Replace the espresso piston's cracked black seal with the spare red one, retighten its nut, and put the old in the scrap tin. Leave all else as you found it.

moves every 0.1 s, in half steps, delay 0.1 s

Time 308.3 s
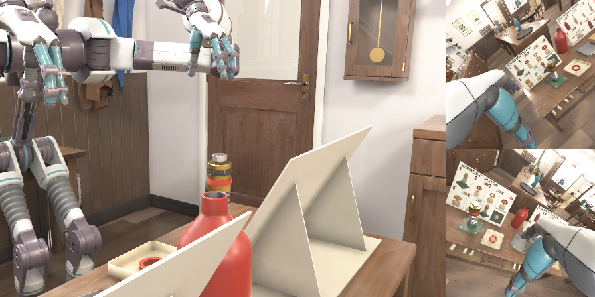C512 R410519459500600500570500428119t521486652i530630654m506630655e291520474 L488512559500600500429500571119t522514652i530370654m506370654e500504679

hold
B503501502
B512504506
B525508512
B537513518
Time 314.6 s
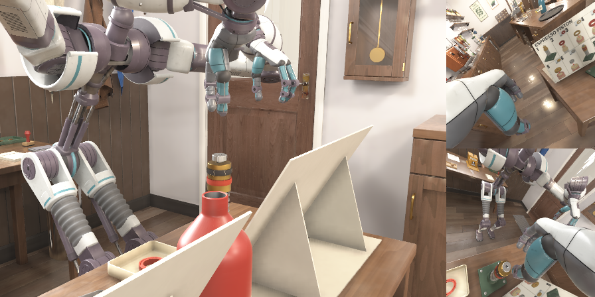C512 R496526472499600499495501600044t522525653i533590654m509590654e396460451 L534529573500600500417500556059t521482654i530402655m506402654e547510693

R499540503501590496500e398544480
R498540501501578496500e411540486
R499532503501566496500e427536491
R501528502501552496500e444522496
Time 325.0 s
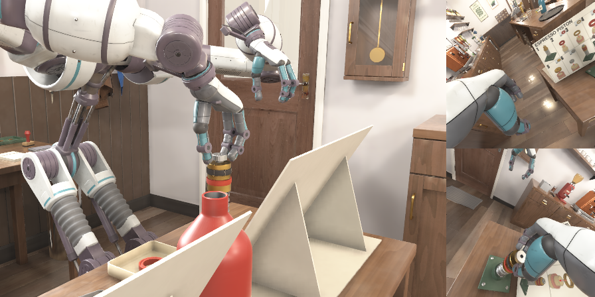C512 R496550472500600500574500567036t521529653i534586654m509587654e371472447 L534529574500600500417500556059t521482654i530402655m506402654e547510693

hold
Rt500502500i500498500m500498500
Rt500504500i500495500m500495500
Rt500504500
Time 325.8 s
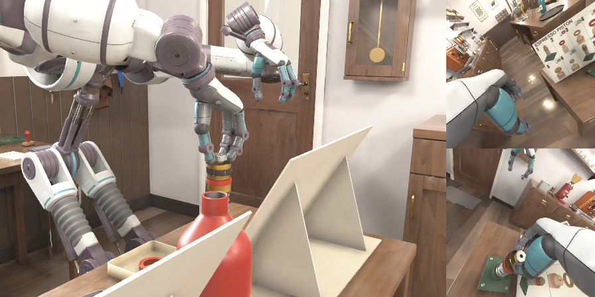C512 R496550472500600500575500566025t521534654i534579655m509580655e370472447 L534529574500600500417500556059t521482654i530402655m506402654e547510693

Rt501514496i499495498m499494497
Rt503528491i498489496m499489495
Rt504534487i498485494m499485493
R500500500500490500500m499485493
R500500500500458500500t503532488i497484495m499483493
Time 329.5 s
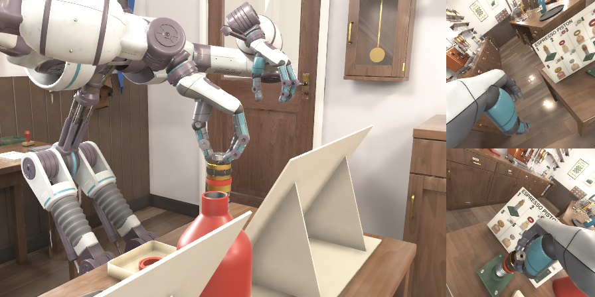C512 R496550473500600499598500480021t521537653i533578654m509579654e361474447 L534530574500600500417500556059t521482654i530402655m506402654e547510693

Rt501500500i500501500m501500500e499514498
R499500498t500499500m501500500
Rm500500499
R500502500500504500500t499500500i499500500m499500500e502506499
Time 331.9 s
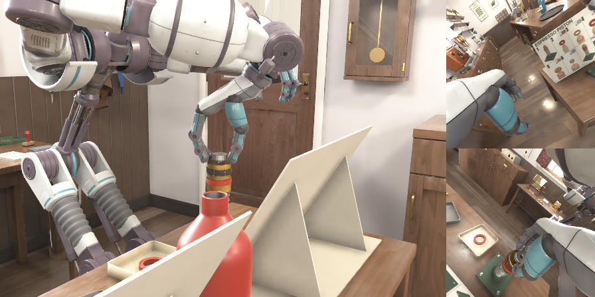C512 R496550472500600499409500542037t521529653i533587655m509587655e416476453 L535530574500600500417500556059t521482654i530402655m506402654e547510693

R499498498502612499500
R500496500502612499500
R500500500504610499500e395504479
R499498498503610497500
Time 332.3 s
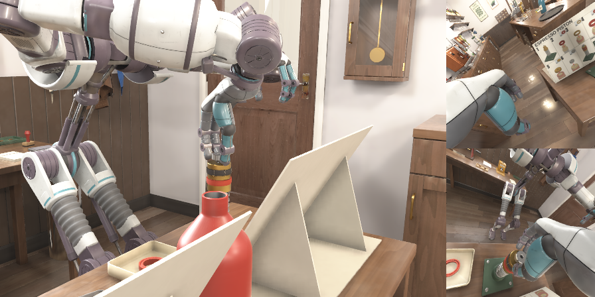C512 R496551472499600499469501595037t521529653i533587655m509587655e402478448 L534530574500600500417500556059t521482654i530402655m506402654e547510693

R499498498501612497500
R500496500501606496500
R500496500501596496500e401488500
R500496500502576495500
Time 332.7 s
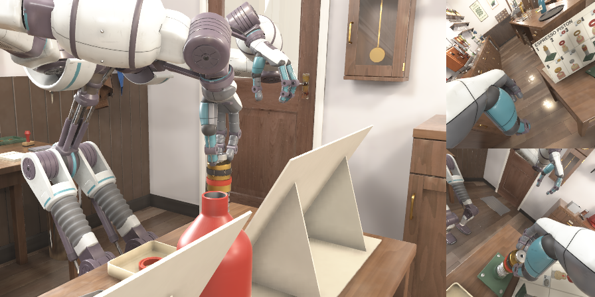C512 R496551472498600499547502588037t521529653i533587655m509587655e379477446 L534529573500600500417500556059t521482654i530402655m506402654e547510693

R501498502502540495500
hold
hold
hold
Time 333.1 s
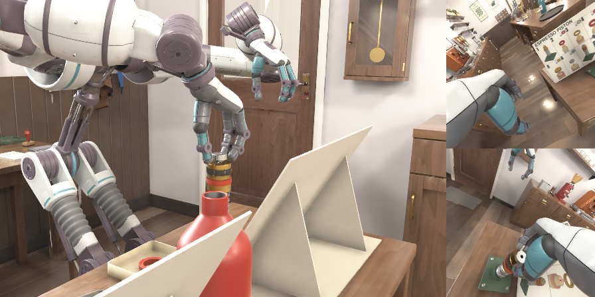C512 R496550473500600500575500567037t521529653i533586655m509587655e370475446 L534529574500600500417500556059t521482654i530402655m506402654e547510693

Rt500503500i500496500m500496500
R500498500t500504500i500494500m500495500
Rt500504500i500494500m500495500
Rt500504500i500494500m500495500
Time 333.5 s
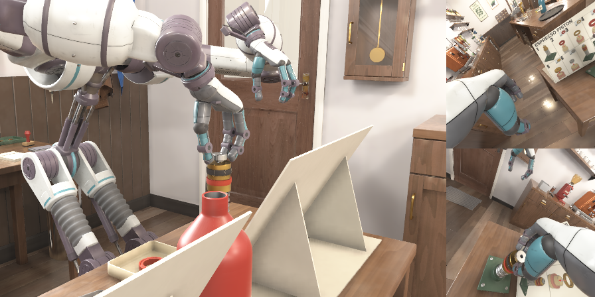C512 R496550473501600500575499567031t521532653i534583655m509583655e369475446 L534529574500600500417500556059t521482654i530402655m506402654e547510693

Rt500504500i500494500m500495500
Rt500499500i500497500m500498500
Rt501510497i499495498m500495497
Rt502524493i498489496m500489495
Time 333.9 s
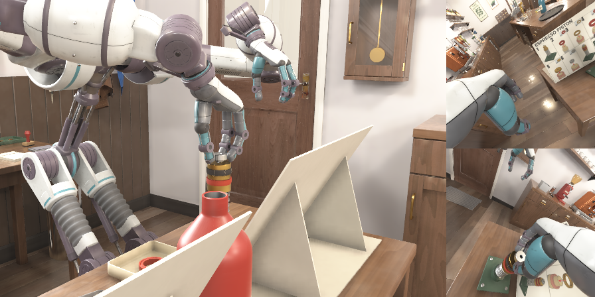C512 R496550473501600500574499567025t521533653i534578655m509580655e369475446 L534529574500600500417500556059t521482654i530402655m506402654e547510693

Rt504535488i498484494m499485493
Rt503533488
R500500500500482500500t503533488i497483494m499484493
R500500500498448501500
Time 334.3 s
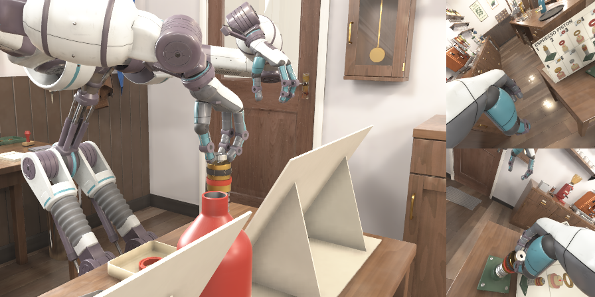C512 R496550472501600500573499568021t522537652i534577654m508579654e369475446 L534529573500600500417500556059t521482654i530402655m506402654e547510693

R500500500498420501500e573506498
R502500499500402500500
R502500499500392500500
R501500502501390502500e617502513
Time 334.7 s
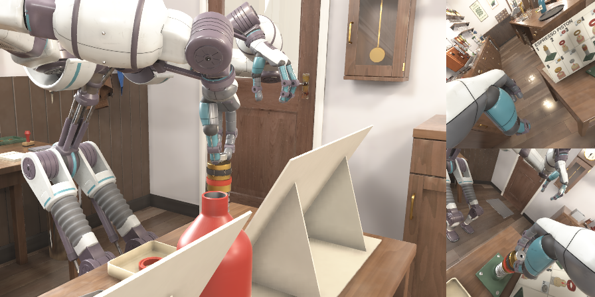C512 R496550472502600500520500598021t522537653i533577654m508578654e383478446 L534530574500600500417500556059t521482654i530402655m506402654e547510693

R501502502499390503500
R501502502497390503500e608490524
R501502502497390503500
R499502503496390501500e579484526
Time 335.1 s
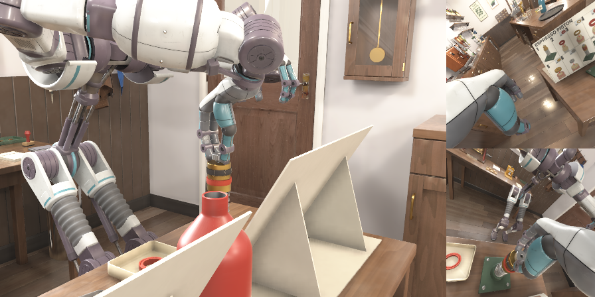C512 R496550472502600501442500581021t522536653i533577654m508578654e405478449 L534530573500600500417500556059t521482654i530402655m506402654e547510693

R499502503498390501500e563460529
R499502503496390501500
R499502503496390501500
R496502501496390501500
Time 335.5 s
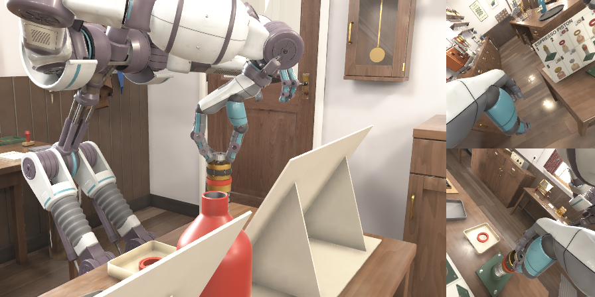C512 R497550472501600501401501513020t523536653i533577654m508577654e418472454 L535530574500600500417500556059t521482654i530402655m506402654e547510693

R496502501497390499500e492484501
R496502501497390499500
R496502501497390499500e461476492
R496502501497390499500t500533487m500486494
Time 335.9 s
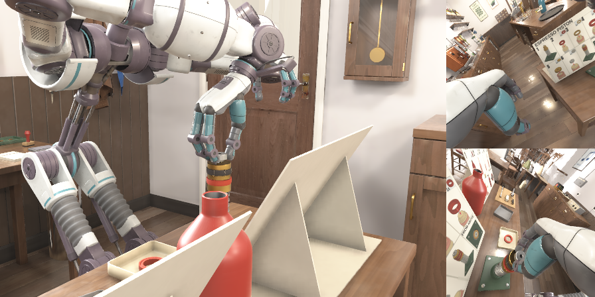C512 R497550472500600501423500436020t524536653i533577654m508577654e417470454 L535530574500600500417500556059t521482654i530402655m506402654e547510693

R496502501499388498500e426482483
R496502499499388498500
R496502499501390496500
R496502499501390496500e378514477
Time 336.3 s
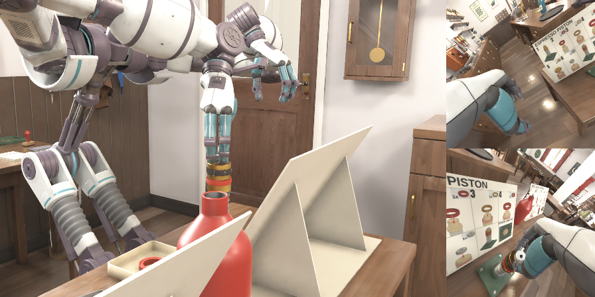C512 R497550472498600500495500400020t524536653i534577654m509577654e403466451 L535530574500600500417500556059t521482654i530402655m506402654e547510693

R496502499501390497500t499533488m499486494
R496500501501396497500
R496500499502402495500e385534493
R496500499502410495500
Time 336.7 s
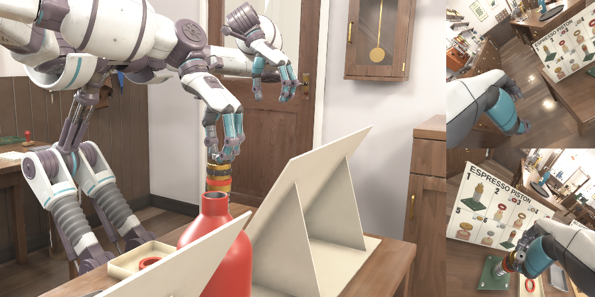C512 R497550473498600499567500426020t523537653i534577654m508578654e379470447 L534530574500600500417500556059t521482654i530402655m506402654e547510693

R496500499503418497500
R497500499503426497500
R497500499503448497500e467510503
hold
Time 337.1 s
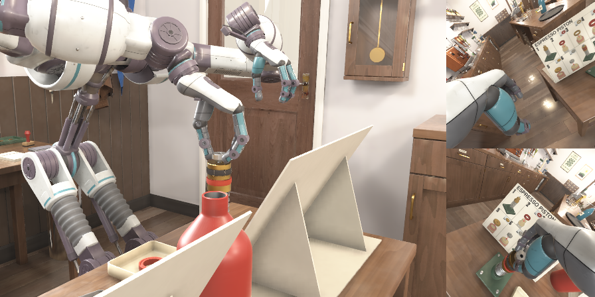C512 R496550473499600498597500475020t522537653i534578655m508578654e363476447 L534530574500600500417500556059t521482654i530402655m506402654e547510693

Rt499532488
hold
R499500498502500499500t499529490i498484495m500486495
Rt500513497i499493498m500493498
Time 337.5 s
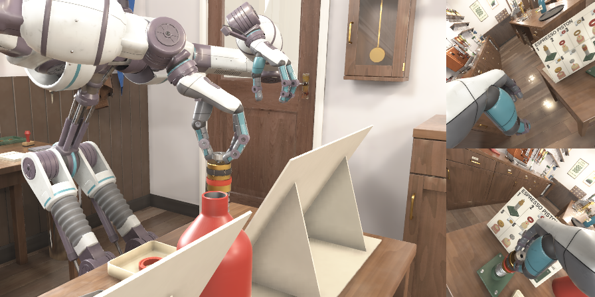C512 R496550473500600499598500480020t522537653i534578655m508578654e361475447 L535530574500600500417500556059t521482654i530402655m506402654e547510693

Rt501500500i499500500m500499500e495514498
Rt501500500i499501500m500500499
Rt500500499i500501500m500501500e495514498
Ri500501500
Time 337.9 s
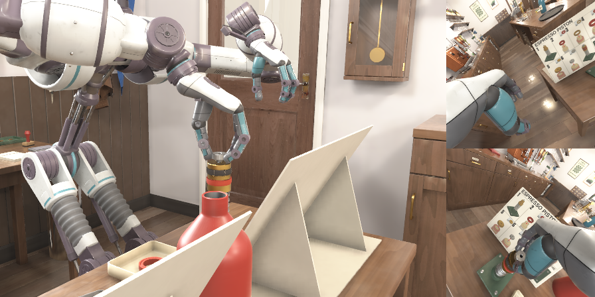C512 R496550472500600499598500480025t523534653i534580655m509580654e361477447 L534529574500600500417500556059t521482654i530402655m506402654e547510693

Rt500499500i500501500m500502500
R498500501500522500500t499495500i500506499m500505499e506510498
R498500501500554500500t499494500i499507499m500507499
R500502500500572500500t499496500i499507499m500504500
